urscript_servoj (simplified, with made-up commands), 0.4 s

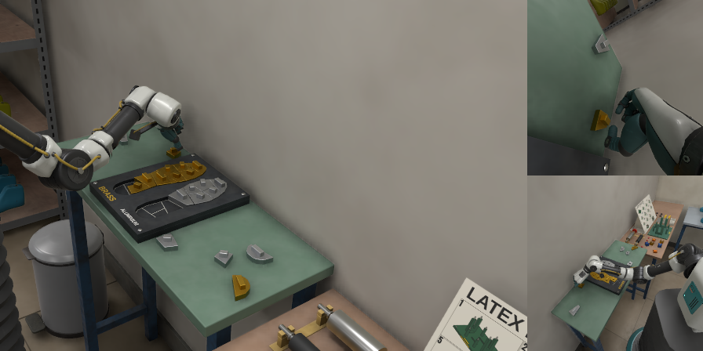R joints 31 19 78 38 -66 -66, 626 -339 35, 40 -25 -88, 62 79 6, 13, tips 18 27 106, 18 67 108, 7 43 74, -10 40 66, -21 39 60. Torso joints 458. Base. Camera -711 -1100 829, 81 29 -50, 37 -93 7
servoj([0.5343, 0.3341, 1.3684, 0.6631, -1.1488, -1.1456])
rq_move(220)
set_thumb([0.018, 0.027, 0.106])
set_index([0.018, 0.067, 0.108])
set_middle([0.007, 0.043, 0.074])
set_ring([-0.010, 0.040, 0.066])
set_little([-0.021, 0.039, 0.060])
set_torso([0.458])
set_base([0.000, 0.000, 0.0000])

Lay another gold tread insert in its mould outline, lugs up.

servoj([0.5314, 0.3324, 1.3536, 0.6663, -1.1339, -1.1570])
rq_move(239)
set_thumb([0.018, 0.032, 0.107])
set_index([0.018, 0.062, 0.108])
set_little([-0.021, 0.039, 0.059])
set_base([0.000, 0.000, 0.0002])
